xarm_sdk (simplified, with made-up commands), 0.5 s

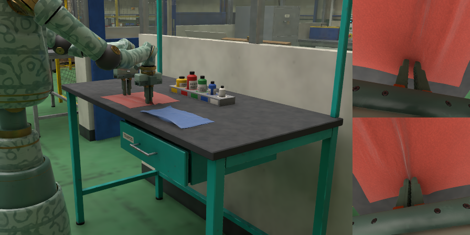R 531 -137 873, 1 0 -100, 100 -3 1, 3. L 536 76 874, 0 0 -100, -100 3 0, 12. Base. Camera -307 -1533 1242, 56 79 -26, 82 -58 0
right.set_servo_cartesian([530.8, -136.9, 873.4, 179.6, 0.0, 88.6])
right.set_gripper_position(27)
left.set_servo_cartesian([535.9, 75.5, 873.7, -180.0, 0.0, -91.6])
left.set_gripper_position(91)
base.move(0.0, 0.0, 0.0)

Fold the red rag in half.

right.set_servo_cartesian([530.3, -137.5, 869.9, 179.8, 0.0, 88.5])
right.set_gripper_position(47)
left.set_servo_cartesian([535.9, 75.5, 900.6, -179.8, 0.3, -91.6])
left.set_gripper_position(245)
base.move(0.0, -0.1, 0.0)
